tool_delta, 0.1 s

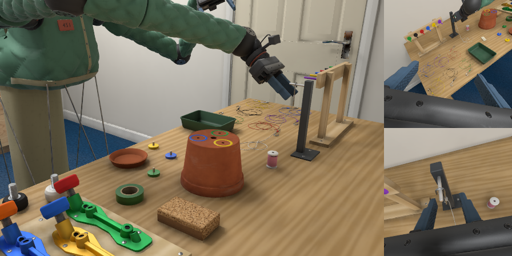R 280 239 975, 62 63 -47, -60 0 -80, 44. L 115 40 1508, 38 54 -75, -90 38 -19, 110. Camera 413, 1 34 94, 100 -2 0

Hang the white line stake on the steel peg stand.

R500500500500500500501 L500500500
